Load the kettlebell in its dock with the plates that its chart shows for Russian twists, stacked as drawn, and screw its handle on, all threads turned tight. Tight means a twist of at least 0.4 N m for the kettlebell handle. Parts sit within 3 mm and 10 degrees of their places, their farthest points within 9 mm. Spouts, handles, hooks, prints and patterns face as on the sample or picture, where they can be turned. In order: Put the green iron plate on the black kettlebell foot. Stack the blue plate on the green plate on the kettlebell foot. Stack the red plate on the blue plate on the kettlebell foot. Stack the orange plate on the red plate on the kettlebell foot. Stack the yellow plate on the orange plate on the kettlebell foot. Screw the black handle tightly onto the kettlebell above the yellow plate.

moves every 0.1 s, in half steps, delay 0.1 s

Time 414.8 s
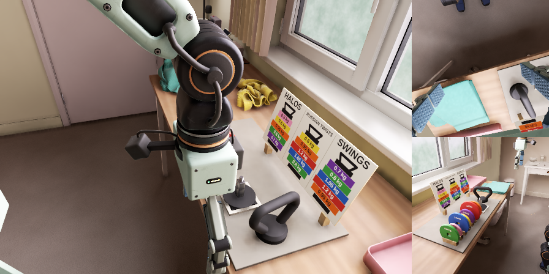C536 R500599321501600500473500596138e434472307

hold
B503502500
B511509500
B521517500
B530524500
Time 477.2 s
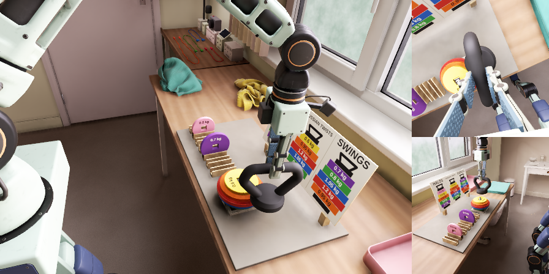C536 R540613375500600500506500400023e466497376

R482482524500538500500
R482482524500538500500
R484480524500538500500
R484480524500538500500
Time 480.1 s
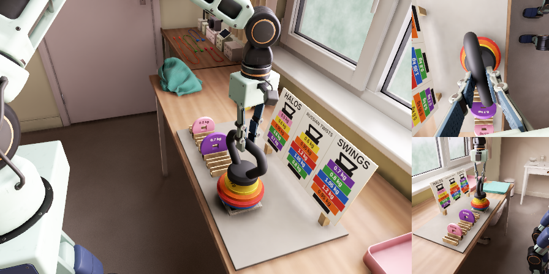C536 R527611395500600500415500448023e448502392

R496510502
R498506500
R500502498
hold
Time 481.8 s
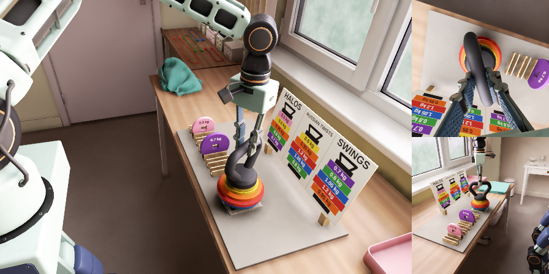C536 R527614396500600500424500564023e445513401

hold
R498494498500498500512
hold
hold
R500500500500500500500
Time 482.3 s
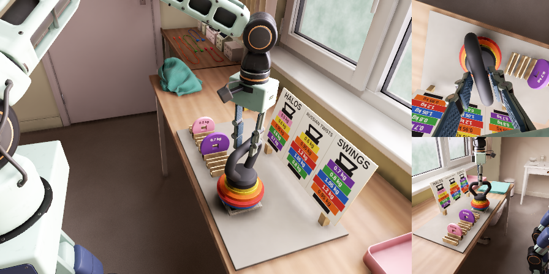C536 R527613395500600500423500564036e445512401

R500494500
R500478500
R499466510500500500464
R495458529
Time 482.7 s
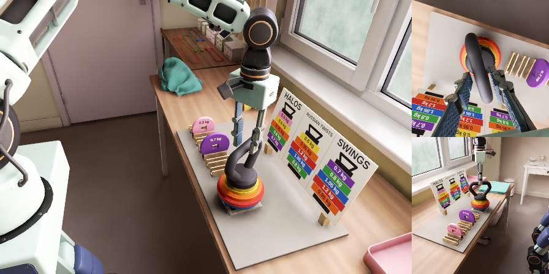C536 R527609396500600500423500564035e444511400

R490472547
R490502561
R493530555
R497546528
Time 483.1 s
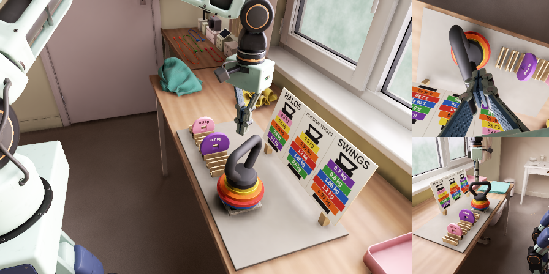C536 R525607406500600500423500564000e441511401

R508538503500498500500
R526520498502494500500
R543504492502488500500
R554500477500484500500
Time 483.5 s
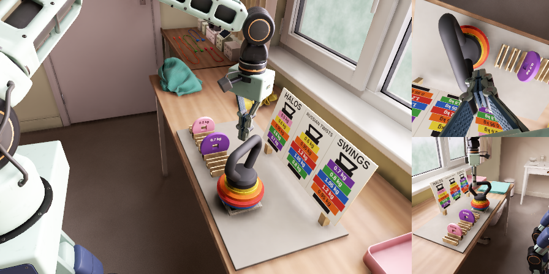C536 R530613407499600500420500561000e446517402

R558500458500482498500
R549500441502482498500
R524500431502482500500
R499500428500482500500
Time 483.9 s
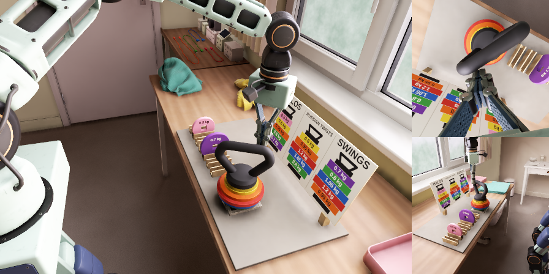C536 R539613396500600501413499549000e456516398

R480500432498480498500
R458500440500480498500
R440500457500480500500
R432500478498482500500
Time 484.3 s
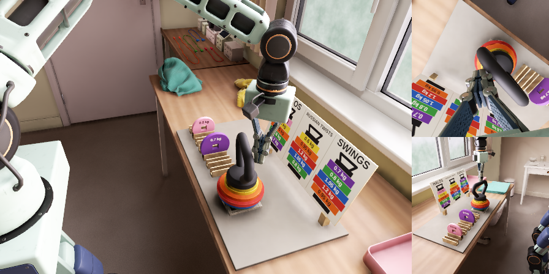C536 R531614383501600501407500536000e451508396

R428500503498482500500
R428500525498482502500
R442500544498482502500
R461500560498482500500
